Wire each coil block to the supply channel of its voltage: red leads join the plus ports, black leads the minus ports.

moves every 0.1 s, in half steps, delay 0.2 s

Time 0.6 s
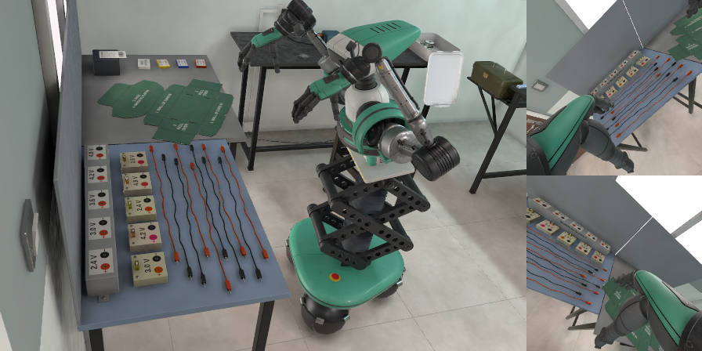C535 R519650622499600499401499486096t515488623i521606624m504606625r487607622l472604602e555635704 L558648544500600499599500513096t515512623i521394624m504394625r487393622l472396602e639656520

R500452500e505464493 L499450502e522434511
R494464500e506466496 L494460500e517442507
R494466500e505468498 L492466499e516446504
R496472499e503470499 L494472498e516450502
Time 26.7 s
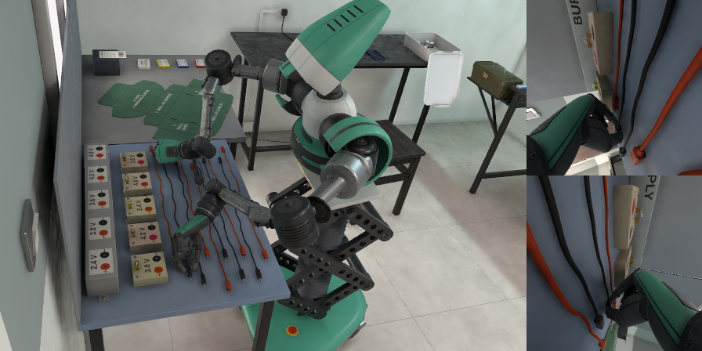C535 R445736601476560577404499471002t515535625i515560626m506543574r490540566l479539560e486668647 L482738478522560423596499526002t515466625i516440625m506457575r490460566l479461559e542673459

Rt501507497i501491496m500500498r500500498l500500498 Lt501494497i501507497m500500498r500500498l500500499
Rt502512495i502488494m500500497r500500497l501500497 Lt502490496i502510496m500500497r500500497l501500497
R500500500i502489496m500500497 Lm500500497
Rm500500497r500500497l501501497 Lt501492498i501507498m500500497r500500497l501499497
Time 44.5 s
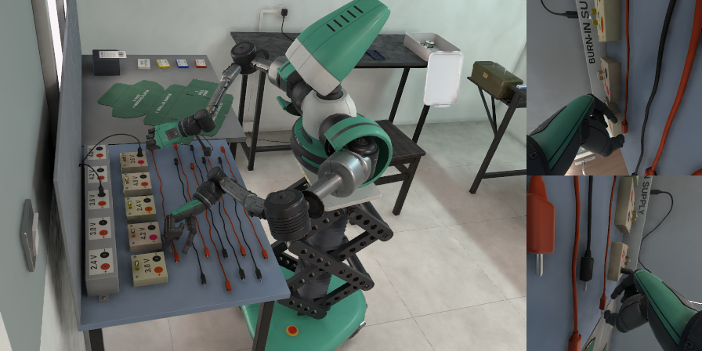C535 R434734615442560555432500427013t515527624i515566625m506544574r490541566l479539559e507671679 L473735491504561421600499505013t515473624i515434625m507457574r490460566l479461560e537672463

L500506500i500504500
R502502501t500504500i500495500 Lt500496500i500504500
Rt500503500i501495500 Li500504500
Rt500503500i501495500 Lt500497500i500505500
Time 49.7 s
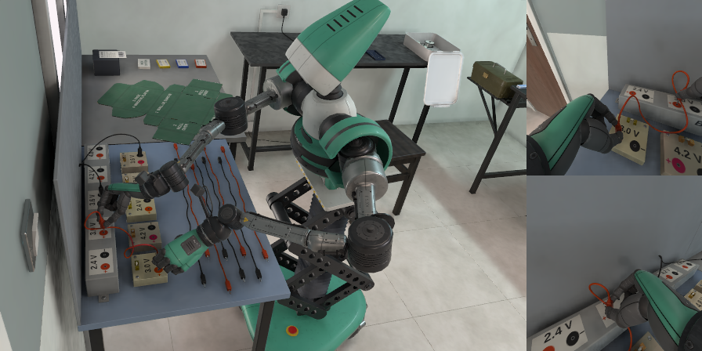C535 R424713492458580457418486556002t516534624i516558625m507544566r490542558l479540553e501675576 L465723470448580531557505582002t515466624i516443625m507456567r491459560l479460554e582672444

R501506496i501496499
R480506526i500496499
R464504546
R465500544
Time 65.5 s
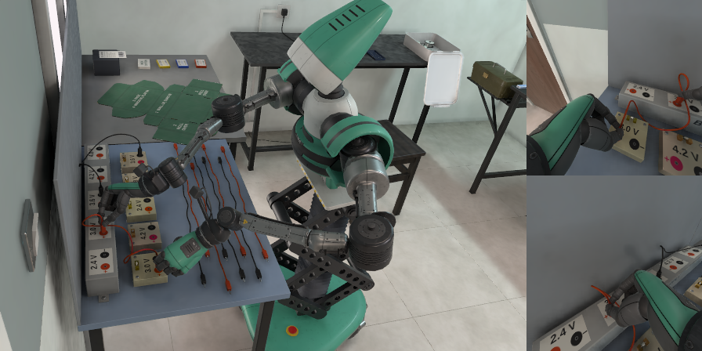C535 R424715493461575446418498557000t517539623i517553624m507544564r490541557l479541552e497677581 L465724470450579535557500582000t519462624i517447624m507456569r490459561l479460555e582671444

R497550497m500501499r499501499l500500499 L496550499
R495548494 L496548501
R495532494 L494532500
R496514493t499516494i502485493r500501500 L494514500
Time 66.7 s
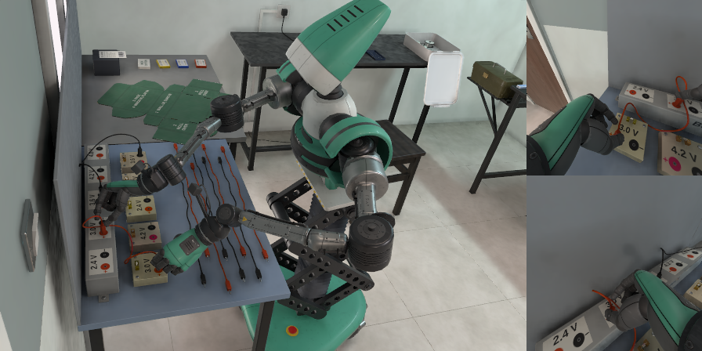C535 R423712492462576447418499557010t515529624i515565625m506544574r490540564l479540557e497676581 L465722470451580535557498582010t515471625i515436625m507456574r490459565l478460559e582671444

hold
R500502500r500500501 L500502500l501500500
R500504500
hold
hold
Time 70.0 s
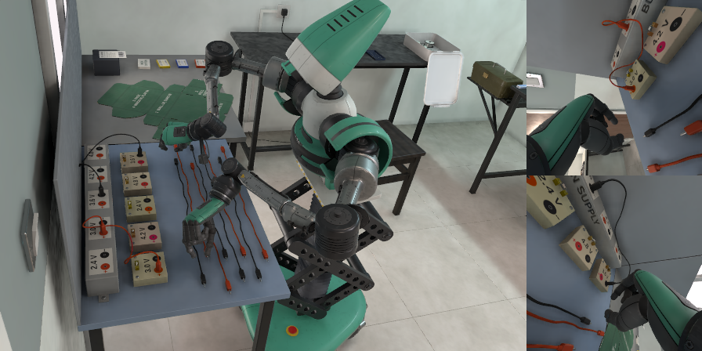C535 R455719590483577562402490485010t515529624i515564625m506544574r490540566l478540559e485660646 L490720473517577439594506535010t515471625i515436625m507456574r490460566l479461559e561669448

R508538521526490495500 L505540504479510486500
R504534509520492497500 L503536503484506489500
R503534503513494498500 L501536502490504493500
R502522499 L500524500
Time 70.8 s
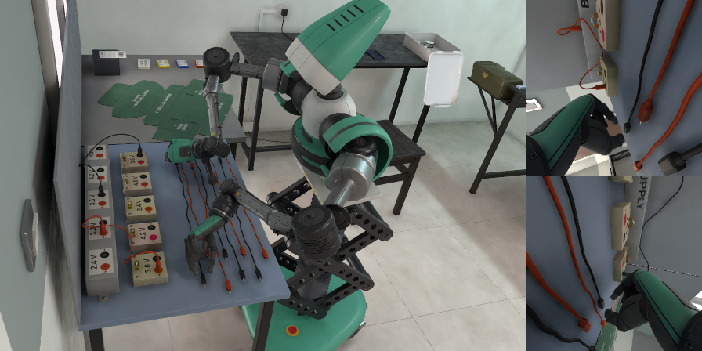C535 R457731597479560577404500474010t515529624i515564625m506544574r490540566l478540559e484664642 L492733473521561423597499526010t515471625i515436625m507456574r490460566l479461559e553673452

L500498500
hold
R501498498 L500496500
Re497492495 L500496500
hold
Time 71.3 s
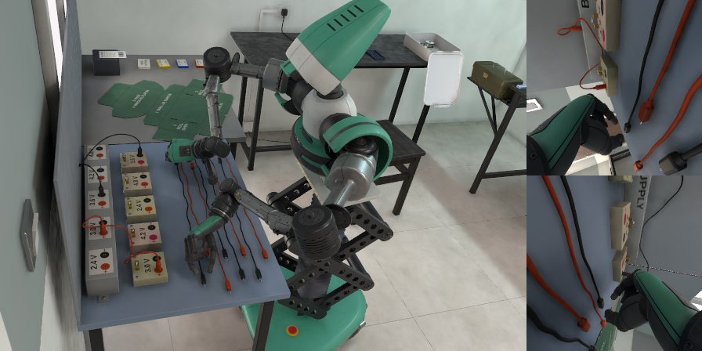C535 R457731597479560577404500474010t515529624i515564625m506544574r490540566l478540559e484664642 L492732473521561423597499526010t515471625i515436625m507456574r490460566l479461559e553673452

hold
hold
hold
R498512501 L502512501
R494522500 L503526503
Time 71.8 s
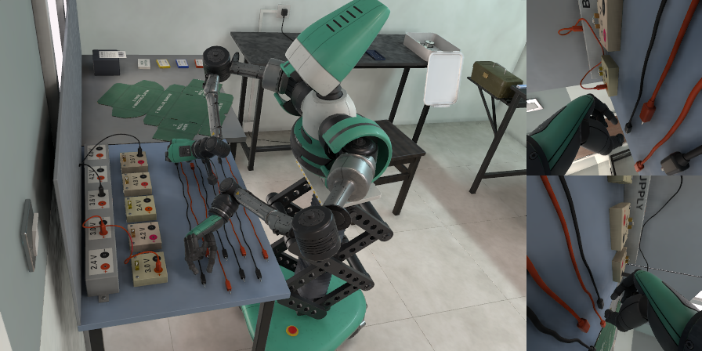C535 R457731597479560577404500474010t515529624i515564625m506544574r490540566l478540559e484663642 L491732473521561423597499526010t515471625i515436625m507456574r490460566l479461559e553673452

R494524498 L501528502
R496516499t500502500i500499500 L499520502t500496500i500502501
R498510499t500505500i501496500 L500512500t500494500i500504501
R496506499 L502508501t500494500i500505500
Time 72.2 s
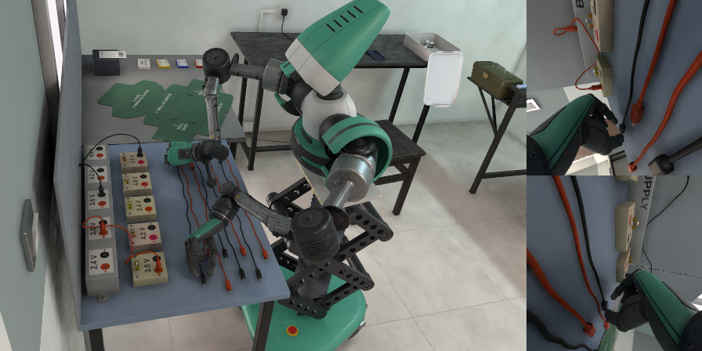C535 R456734597479560577404500474010t515529624i515564625m506544574r490540566l478540559e484665641 L492736473521561423597499526010t515471625i515436625m507456574r490460566l479461559e553675453

Rt500504500i500496500 Lt500494500i501508500
R498504499t500504500i500496500 Lt500494500i501507500
Rt500504500 Lt501498499i501504499
R500504500t501500500i500499500 L501502498t501493498i501507497m500500499r500500499
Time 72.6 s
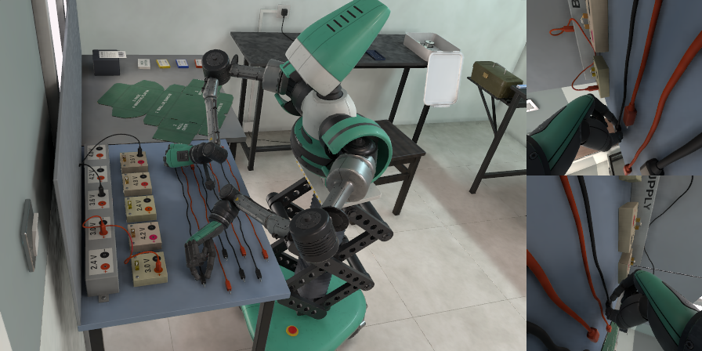C535 R455736597479560577404500474003t515534624i516560625m506544574r490540566l478540559e484666640 L492738474521561423597499526002t514465625i515440627m507456574r490460566l479461559e553676453

Rt501504499i500496499r500500499 Lt502489496i502511495m500500497r500500497l500500497
Rt501508497i501492497m501500497r500500497l501500498 Lt501487496i502513495
Rt501509497i501491497 Lt501488496m500500497r500500497
Rt501505498i501495498m500500497r500500497l501500497 Lt501488496i502514495m500500497r500500497l501499498
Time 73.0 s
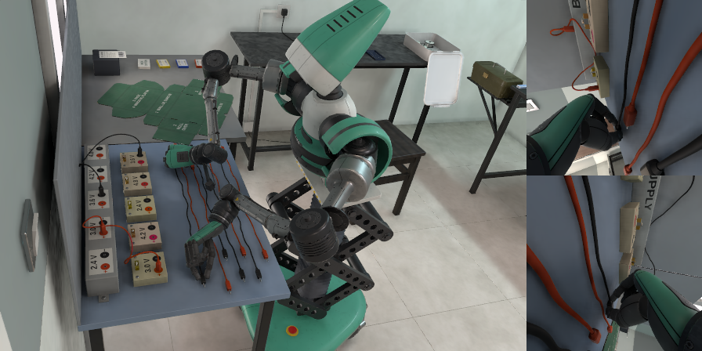C535 R455736597479560577404500474002t515535624i516559625m506544574r490540565l478540559e484666640 L492738473521561423597499526000t515464625i516441626m507456572r490460564l479461558e553676453

Rm500500497r500500497 Lm500500497l501499498
R501486498496500499500m500500497l500500498 L500488500504502499500m500500497r500500497l501499498e505486495
R499460498488500497500m500500497r500500497l500500498 L501462498512502501500m500500497l500500498e523472486
R496434493479500494500 L499432498522504502500t501490497i502512496m500500497r500499497l500500498e542462477
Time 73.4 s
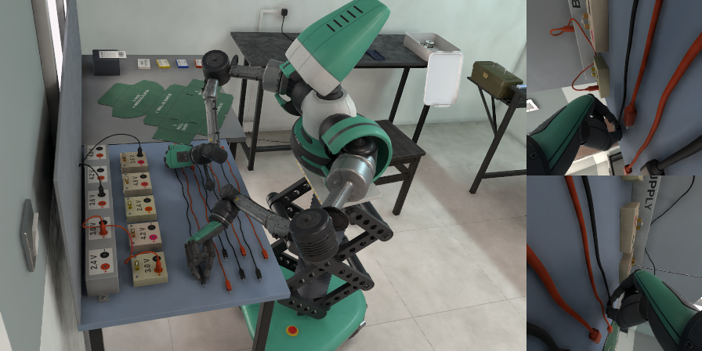C535 R455736597479560577404500474001t515535624i516558625m506544570r490540562l479540556e484666641 L492738473521561423597499525000t515463624i516441626m507456569r490460561l479460555e553675452

R494418486471500492500m500500497r500501498l500501498 L498414499532504503500t501493498i501509498m500500497l500500498e556456472
R487410471465500490500 L494406500536506504500t501494498i501507498l500499499
R481404457463500490500t500506499r500501499 L486400498538506505500t501493498i501509497r499498500
R475408443465500490500m500500499r500501499l500501499e507464506 L482404499536506504500t501491498i502510497
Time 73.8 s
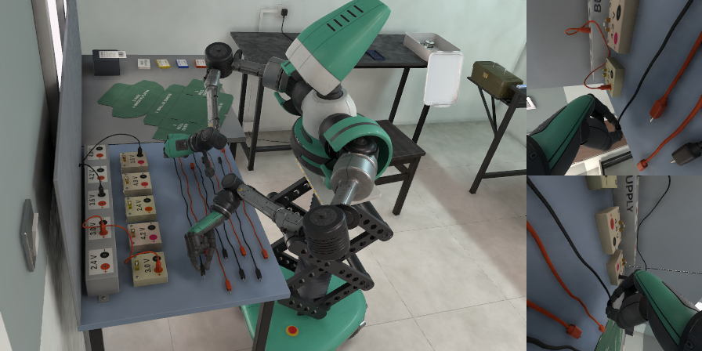C535 R454724594482572566404500473001t515535624i516558625m506544566r490541559l479540554e487658650 L491725474518573434597496522000t515464625i516441626m507456565r490459558l479459552e563667447

R472412432467500491500i501494498 L477410500534506504500t501492498i501508498r500499500
R470422423469500491500t501507498m500501499r500501499 L475422501534506504500t501493498i501507498m500500501
R467434418467500491500i501493498m500501499r500501499l500500499 L473432501534506504500r500500501l500501501
R463450410465500490500m500500499r499501498 L471446500534506504500m500500502
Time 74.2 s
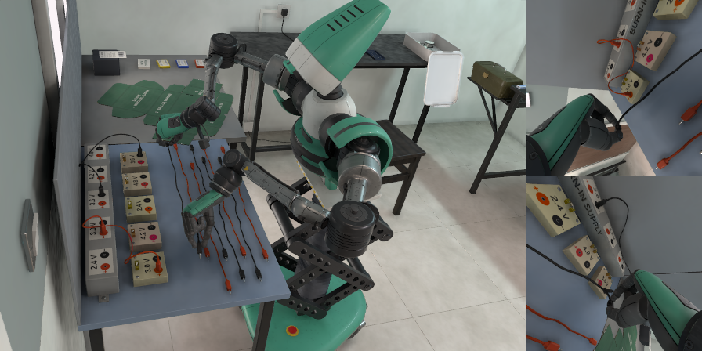C535 R449706581487587547404500473001t515535624i516558625m507544565r490542558l478541553e487652648 L487706474513588454598494517000t515464625i516442626m507456565r490458558l478459552e570662445

R462464406463500490500t501508498i501492498m500500499 L468462501537506502500
R462480402463500490500t501509497i501491497m500500499l500500499e487508452 L466480501539506503500
R462492402463500491500t501510497i501490497m500500499e488510449 L466492501538506505500
R460498401461500491500e489516451 L467498499538506505500
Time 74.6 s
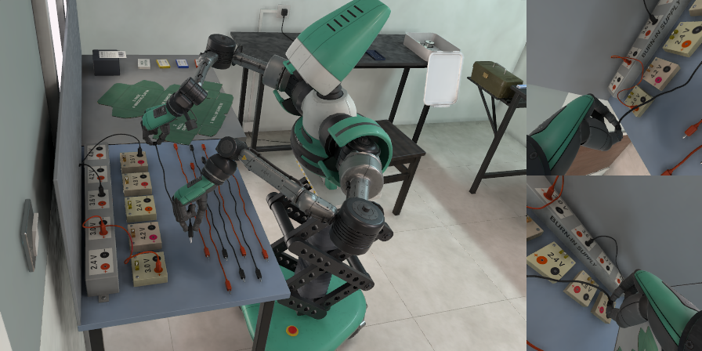C535 R442697562494597525404501473001t515535624i516558625m507545564r490543556l478541552e484653639 L480697476510597476599492511001t515464625i516442626m507456566r490458559l478460553e572660445

R462502402461500491500m500500499e491524452 L467500499540506505500i501507498
R462504402461500491500e491526443 L466500501540506505500
R460502401461500491500 L468500501538506505500
R460504401461500491500 L468506501538506505500
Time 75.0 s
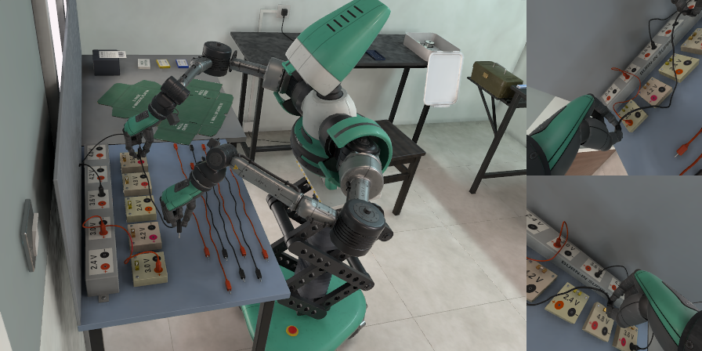C535 R434696541501600499404501473001t515536624i516558625m507545563r489543556l478541551e482656628 L473697477507600503600493505001t515464625i516442626m507456567r490458559l478460553e572662445

R460512401461500491500 L466512501538506505500
R463520404461500491500 L466524501540506505500
R465526413461500491500 L470534502540506505500
R469532427463500491500 L475548499538506505500e489520503
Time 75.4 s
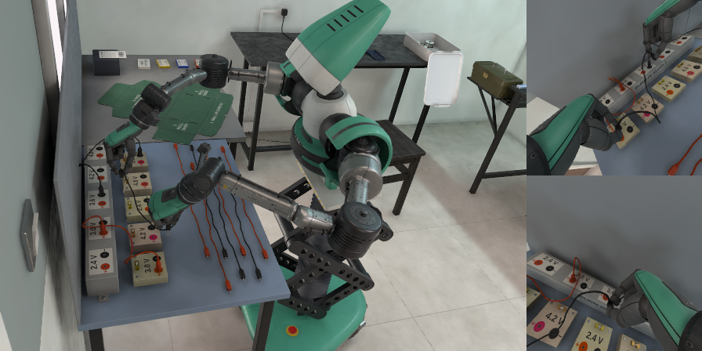C535 R426697520509596473404501473001t515536624i516558625m507545563r489543556l478541551e482663615 L466698478505595529600495499001t515464625i516442626m507456567r490458559l478460553e570665446

R475540441463500491500 L480558498536506504500e488526505
R482546460469500493500 L486568498532504505500
R490550476476502495500 L492576500524504503500t501492498i501508498
R495546488486502498500 L496572501512502501500t501491497i501509497m500500499
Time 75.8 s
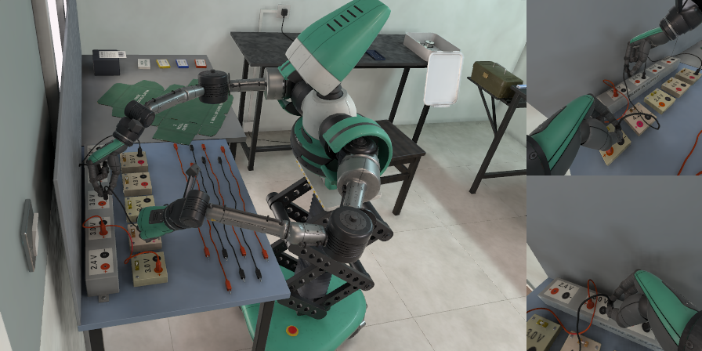C535 R420703504515585450404501472001t514536624i516558625m507545563r489543556l478541551e484671606 L461708478505584553600498494001t515464625i516442626m507456567r490458559l478460553e567670446

R500538494 L498562501t502490497i502511497m500500498r500500499l501499499
R501526498 L501540502t501488497i502513496m500500497r500499498
L502518501t501492498i502509497m500499498
Lt501493498i501508497m499500500r500500499
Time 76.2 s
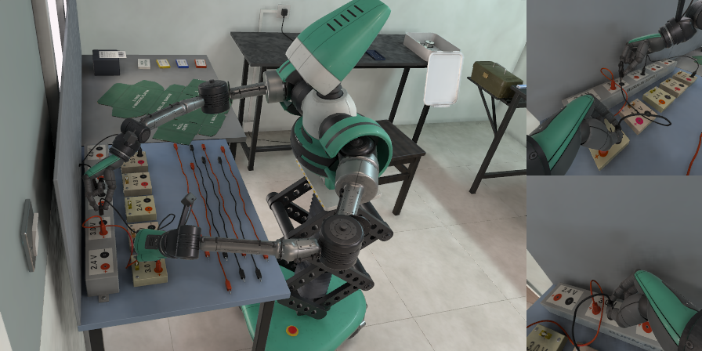C535 R419711502516580442404500473001t514536624i516558625m507545563r489543556l478541551e485676605 L460722479505580560600500493000t515464625i516442626m507456565r490458558l478459553e566676448

Lt501492498m500500502r500501501l500501501
Li501508498
hold
hold
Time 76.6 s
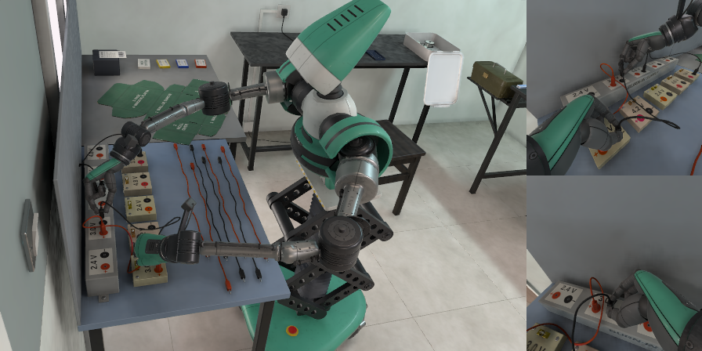C535 R419712502516580442404500473001t514536624i516558625m507545563r489543556l478541551e485677605 L461723479504580560600500493001t514465625i516442626m507456565r490458558l479459553e566676448

L502500501502500501500
hold
L500500500
hold
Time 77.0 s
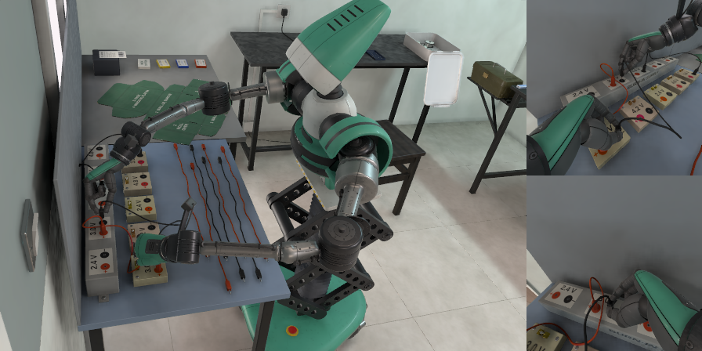C535 R419712502516580443404500473001t514536624i516558625m507545563r489543556l478541551e485677605 L461723479504580560600500493001t514465625i516442626m507456566r490458558l478460553e566676448

R501500502 L499500502501500498500
R501502502499500498500 L499500502504500495500
R503506503497500497500 L499502502504500495500
R501508502 L500504500503500497500
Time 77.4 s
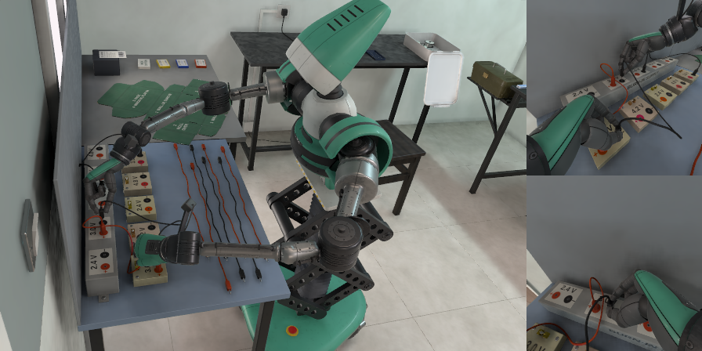C535 R420712502516580442404500473001t514536624i516558625m507545563r489543556l478541551e485677606 L461723479505579561600499493001t514465625i516442626m507456566r490458558l478460553e566676448

R501510502e497500503 L500508500
R500512500 L502514501
R500512500 L502514501
R500510500 L502510501t501491497i501509497m500500501r500500501
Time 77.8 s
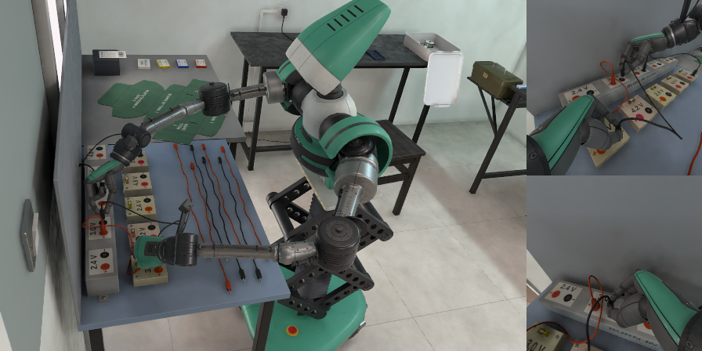C535 R420714502517579441404501473001t514536624i516558625m507545563r489543556l478541551e485677606 L461724479507578562600497493001t514465625i516442626m507456566r490458558l478460553e565677448

Lt501490497i501510497
R500506500 Lt501489496i502511496m500500499r500500499
Lt501487496i502512496r500499498l500499499
Rt502512496i502488496 Lt501485495i502515494m500500498
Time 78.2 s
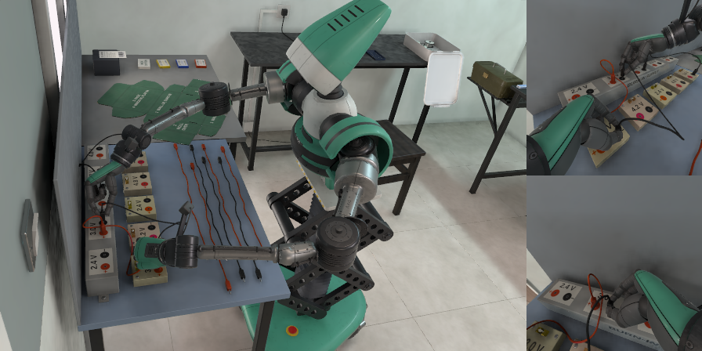C535 R420715502517579441404500473001t515536624i516558625m507545563r489543556l478541551e485678606 L461725479506578562600497493001t515464625i516442626m507455566r490458559l478460553e565677448

Rt503523491i504478490m500500501r500500501l501500501 L500506500t503474490i504525489
R500506500t505534483i507468482 L500508500t505463482i508536480
R500508500t505534482i506467481l501500500 L500510500t505461480i508537478
R500510500t505535482i506467481r500501499 L500512500m500500499r500500499l500500499
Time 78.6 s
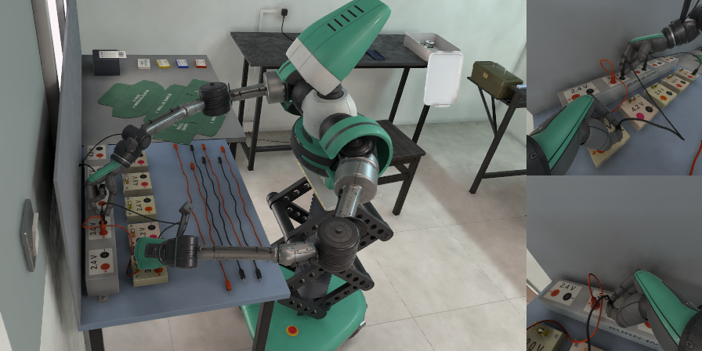C535 R420715502517579441404500473000t515536624i517557625m507545563r490542557l478541552e485678606 L461725479506578562600497493000t515464625i516443626m507455564r490457557l478459552e565677448

R498514499m500500499 L500516500
R498520499 L500522500
R498522499 L500524500
R500528500 L502528499
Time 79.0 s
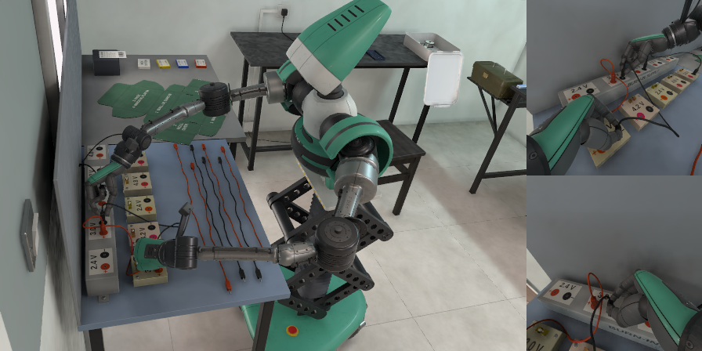C535 R420716502517579441404500473000t515537624i516557625m507545563r490543556l478541551e485678606 L460726479506578562600497493000t515463625i516444626m507455563r490457557l478459551e564678449

R500530500 L501532498
R499532498 L501534498e498502499
R499528498 L502534501
hold
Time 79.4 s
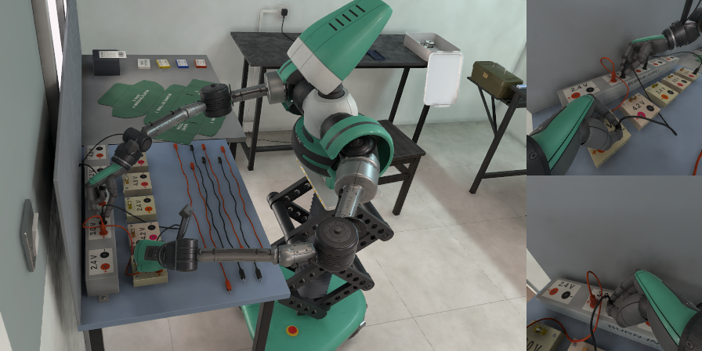C535 R420718503516579440404499473000t516537624i516557625m507545563r490543556l478541551e486680606 L460728479506578562600498493000t516463625i516444626m507455562r490457557l478459551e564679449

hold
R499518498 L502516501
R499510498 L502508501
R499504498 L502500501
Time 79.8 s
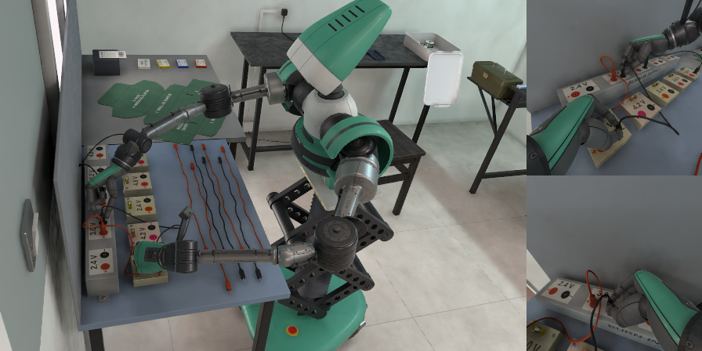C535 R420718502516578440404499473000t516537624i516557625m507545563r490543556l478541551e486680606 L460728479506578562600498493000t516463625i516444626m507455562r490457557l478459551e564678449

R501498498 L502492501
R500496500 L502492501
R500498500 Lt505464482i507535481r500499499
L500494500t506463481i507536480
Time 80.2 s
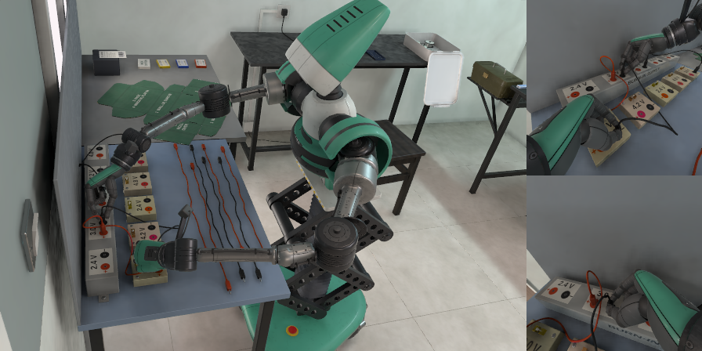C535 R420718502517579441404501473000t515537624i516557625m507545563r490543556l478541551e485679606 L461728479507578562600497493000t513463625i516443626m507455562r490457557l478459551e564677448

Lt507462480i508537478
Lt508462480i508538478
L500498500500500500500
hold
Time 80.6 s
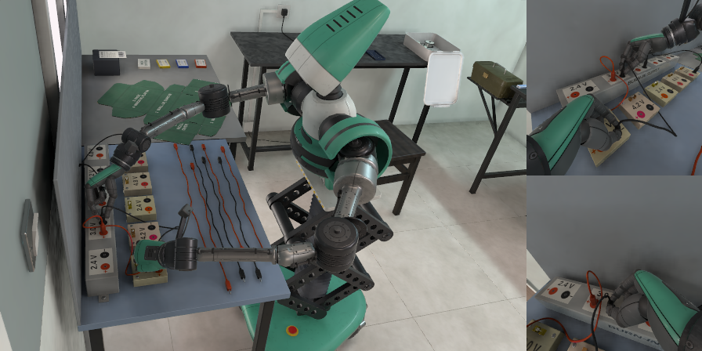C535 R420718502517579441404501473000t515537624i516557625m507545563r490543556l478541551e485679606 L461727479507578562600496493000t512463624i516443626m507455563r490457556l478459551e564677448

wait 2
Rt505532484i506470483
Rt502515495i503485495 Lt507467484i507532482m499501502r500501501l501500501
Rt500499500i500501500 L500496500t505485494i503515493m499500502r500501502l501500503
Rt500499500 Lt503503499i500497498m500503508r500504506l501502506
Rt500499500i499501500 Lt503508500i499493499m500501506r500502505l500501504
Rt500499500i499502500 L501496498t503508500i498492500m500501506r500501504
Rt500497499i499504499 Lm500500505r500500502l500500502
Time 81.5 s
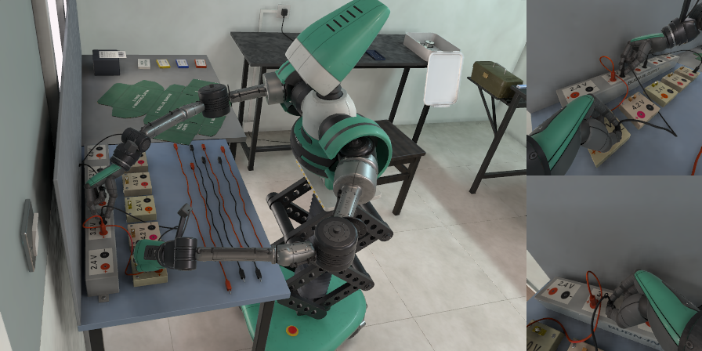C535 R420717502517579441404501473003t515534624i516559625m507545563r490543556l478541551e485679606 L460727479507578562600497493003t514467624i516441625m507457569r490460561l478460556e564677448

Rt500494500i499506500m500499505r500498503l500499502 Lt501502500i500498500m500500503r500500502
Rt500496500i499504500m500499504r500499503l500498505 Lt500499500m500500503r500500503
Rm500499508r500498507l500499504 Li500501500r500500503l500500501
Rm499500505r500500504 Lr499500504l500500501
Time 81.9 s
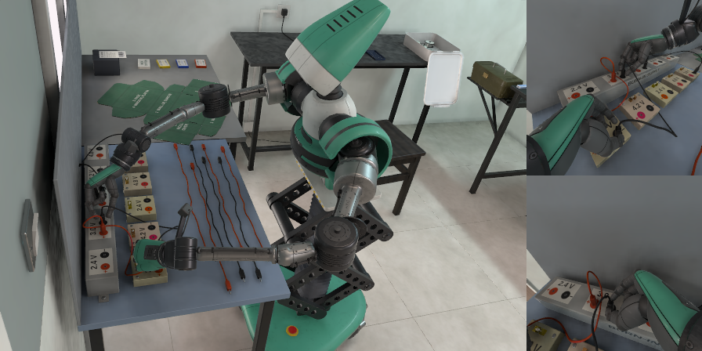C535 R420717502517579441404501473010t515529624i515565625m507544566r490542559l478540553e485679606 L460727479507578562600497493011t515472624i515435625m507457573r490460564l478460558e564677448

Ri500499500r500500504l501500502
R500498500m500500502r500500502
R498488506m500500502r500500502l500500502 L501480496l501501501
R496474513m500500502l500500502 L499452487
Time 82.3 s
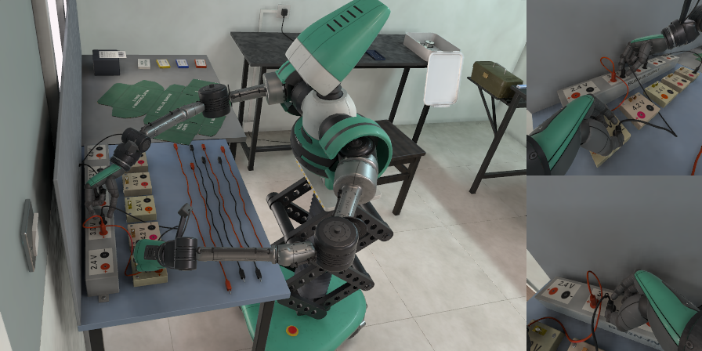C535 R420717502517579441404501473010t515529624i515565625m506543571r490541564l479540557e485679606 L461727479507578562600497493010t515471624i515436625m507457574r490460567l478460559e564677448

R497458526506500502500m500500502r500500501 L500422485494498500500
R502448536513498504500m500500502r500499501 L505408489486498498500r501500499
R509452548523498507500 L511416499474496497500
R516464559533500509500r500499501l501499501 L516438509466496496500
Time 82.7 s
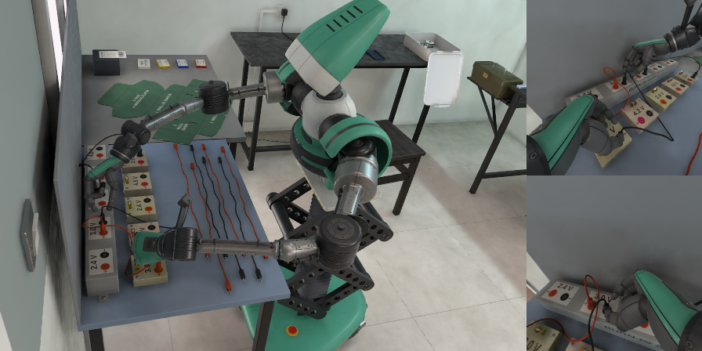C535 R419710507516582445404500473010t515529624i515564625m506543573r490541565l478540559e484676610 L461714476507581559600496494010t515471624i515436625m507457574r490460568l479461560e566673447

R523478573537500510500 L522462519462494495500r500500499
R529486587537498510500e492464564 L525478522462494495500
R532494599537498510500e496468574 L528488525464494496500
R533496603537500510500e501472575 L530494527464494496500
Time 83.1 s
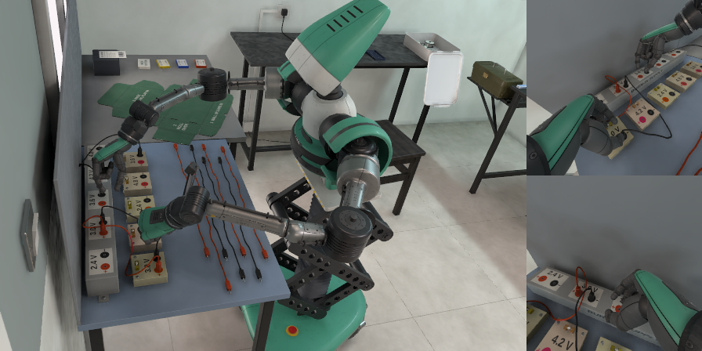C535 R423705522510593465404500472010t515529624i515564625m506543574r490540566l479539560e482669621 L465705478507593537600492499010t515471624i515436625m507457574r490460566l479461560e569666446

R534500606535500510500e504476572 L530498527466494496500
R534500606535498508500 L528498525466496496500
R534500606535498508500 L530500525466496496500e493482502
R534500606535500508500 L530500527464494496500
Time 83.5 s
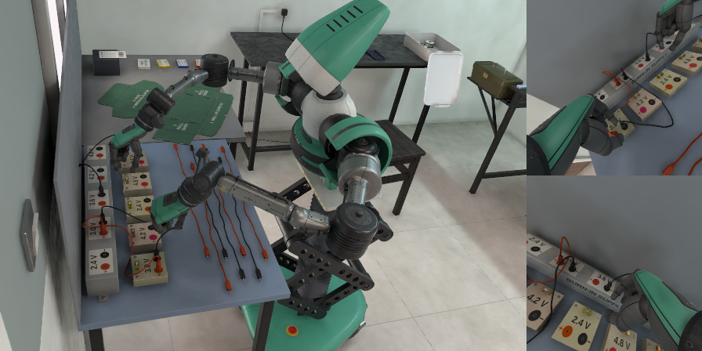C535 R430705543503599488404499472010t515529624i515564625m506543574r490540566l479539560e483664636 L471705482508599514599491505010t515471624i515436625m507457574r490460566l479461560e570664445

R534500606535500510500 L530498527464494496500
R534502606535498508500 L530500527466494496500
R532504605535498508500 L528502527466496496500
R532508605535500508500e525486557 L530508527466496494500
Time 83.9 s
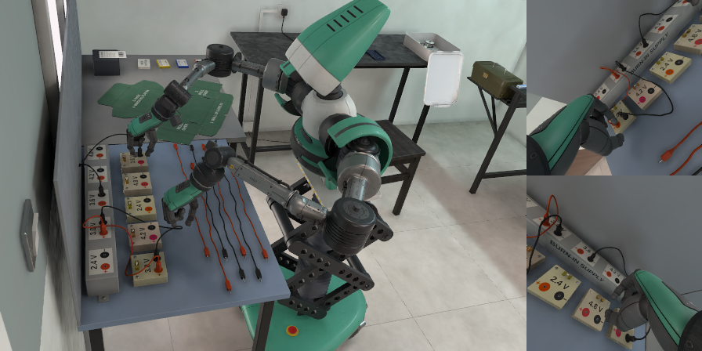C535 R436705565496599511404499472010t515529624i515564625m506543574r490540566l479539560e486661649 L477705487510599489599491511010t515471624i515436625m507457574r490460566l479461560e567661446

R534516606535500510500e529488558 L530516527464494494500
R535522604535500510500 L528522525466494496500
R533530603533500507500 L528528525466494496500
R531536601533500507500 L528536525466494494500
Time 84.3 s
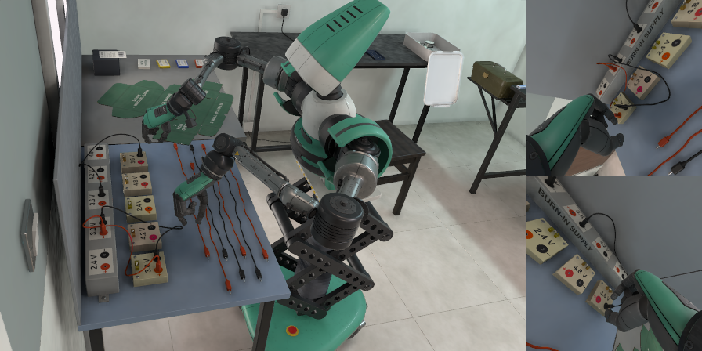C535 R443707587489593534404499472010t515529624i515564625m506543574r490540566l479539560e492659661 L483707491514593466598492517010t515471624i515436625m507457574r490460566l479461560e559660449

R531544596535500508500 L526546526466494494500
R530552592535500510500 L524556524464496496500e439512532
R527558581535500510500 L521562521464496496500e435516539
R522560567535500510500 L517560520464494496500e430514549
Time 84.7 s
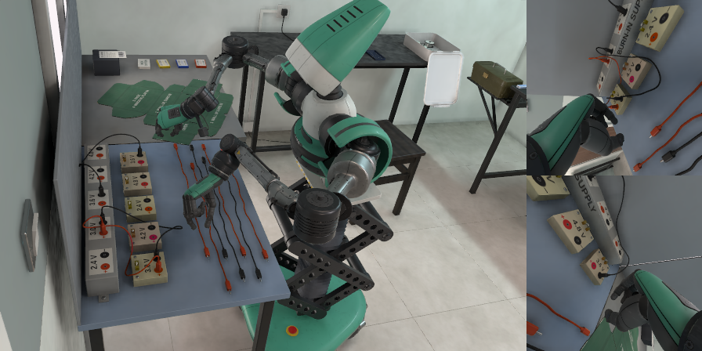C535 R449715608483582554404499472010t515529624i515564625m506543574r490540566l479539560e499662671 L488716495518582446597494522010t515471624i515436625m507457574r490460566l479461560e548662454

R518554547535500510500 L512556516466494496500e433508552
R512542531531500509500 L507546510470496497500e441496552
R506538514523500507500 L505540505478496498500e454492543
R502536507515500504500 L503538503484498498500e462492539
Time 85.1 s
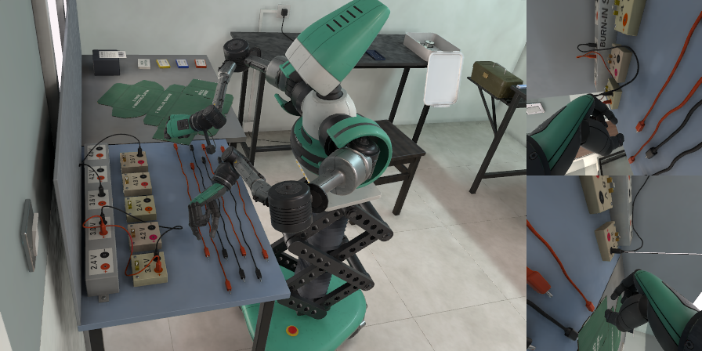C535 R453726619478566572404500471010t515529624i515564625m506543574r490540566l479539560e500666671 L491726497521566428596498527010t515471624i515436625m507457574r490460566l479461560e535664464

R501528502 L501528502490498499500e476498524
R502512501504500499500 Le488498513
R501500498
R501498498500500500500
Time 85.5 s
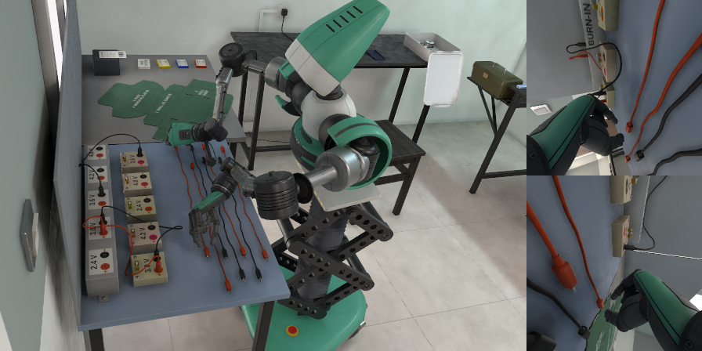C535 R453731621477560577404500471010t515529624i515564625m506543574r490540566l479539560e497669669 L492732497523560423596499528010t515471624i515436625m507457574r490460566l479461560e530663469

hold
R500502500 L500504500
R499514502 L500516500
R499524502 L501528498
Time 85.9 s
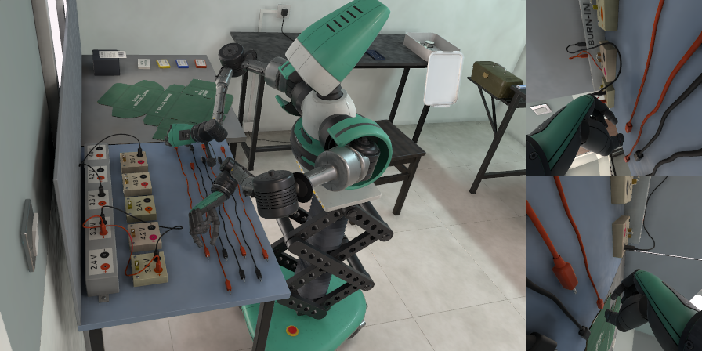C535 R453731620477560577404500471010t515529624i515564625m506543574r490540566l479539560e497669668 L492732497523560424596499528010t515471624i515436625m507457574r490460566l479461560e530663469

R499524502 L501528498
R502518501t500503500i500497500e495500495 L500520500t500497500i500503500
R502512501t500504500i500496500 L501510502t500496500i501504500
Ri500495500 L502506501t500496500i501505500
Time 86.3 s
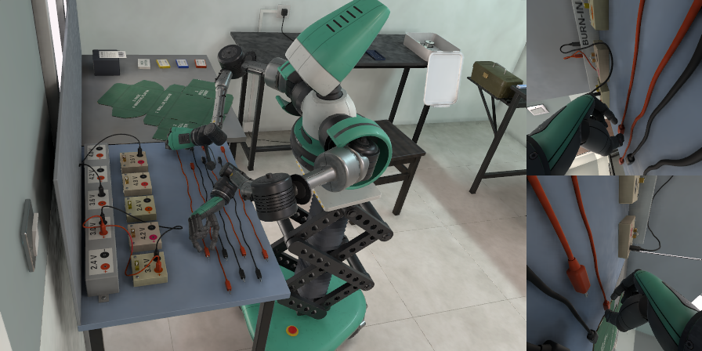C535 R453735621477560577404500471009t515530624i515564625m506543574r490540566l479539560e497670668 L492737497523560424596499528009t515470624i515436625m507457574r490460566l479461560e529666470

R500502500t500504500i500495500 L500502500t500496500i501505500
Ri500495500 Lt500496500i500504500
Rt500504500i500495500 Lt500496500i500505500
Rt501502499i501497499 Lt500499499i500503499
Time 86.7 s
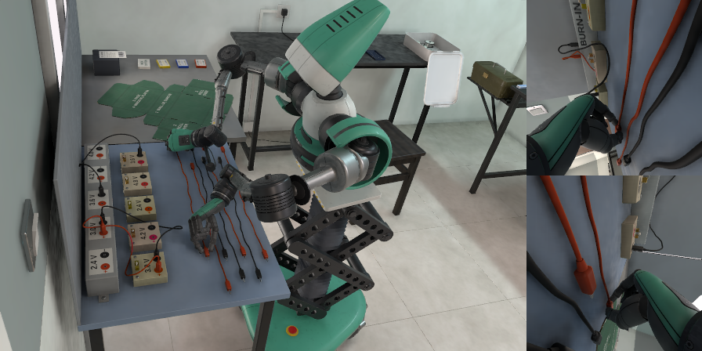C535 R453736621477560577404500471002t515534624i516558626m506543574r490540566l479539560e496670667 L492738497523560424596499528002t515466624i516441626m507457574r490460566l479461560e529666470

R500502500t501506498i501493497m500500498r500500498l500501498 Lt501495498i501507497m500500498r500499498l500500499
Rt502510496i502489495m500500497r500500497l501500497 Lt501491497i502510496m500500497r500500497l500500497
Rt502511497m500500497r500500497l501500497 Lt501493498i501506498m500500497r500500497l501500497
Ri502490497m500500497r500500497l501500497 Lt501495499i501503499m500500497r500500497
